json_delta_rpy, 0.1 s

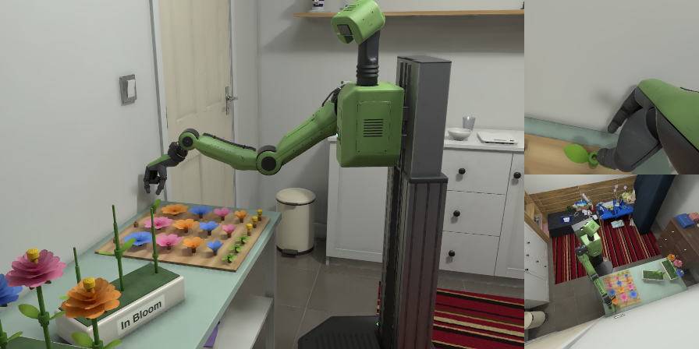R 767 -135 90, 16 33 -93, 90 -43 0, 14, tips 15 27 124, 15 68 126, 6 43 74, -10 40 66. Base. Camera 360 1430 643, 1 -95 -30, -100 -1 -1

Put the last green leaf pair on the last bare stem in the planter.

{"arm": {"position": {"x": -0.2, "y": 2.0, "z": -3.9}, "rotation": {"roll": 0.0, "pitch": 0.0, "yaw": 0.3}}}
